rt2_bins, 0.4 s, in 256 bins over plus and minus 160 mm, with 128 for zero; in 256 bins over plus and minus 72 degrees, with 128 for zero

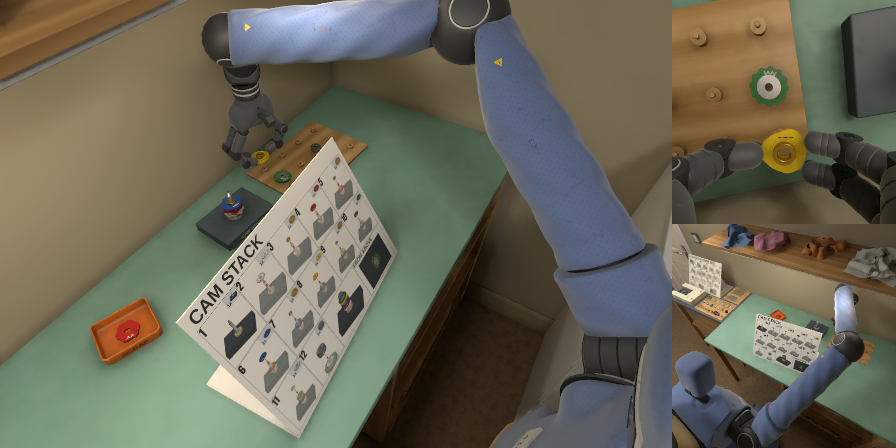R 940 -273 59, 0 0 -100, 18 98 0, 35, tips 0 -30 159, 15 27 160, -15 28 160. Base. Camera 245 228 738, 44 -49 -75, -77 -64 -3

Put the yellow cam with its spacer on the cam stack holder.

0 100 189 167 128 128 140 221 128 128 128 128 128 128 128 128 128 128 128 128
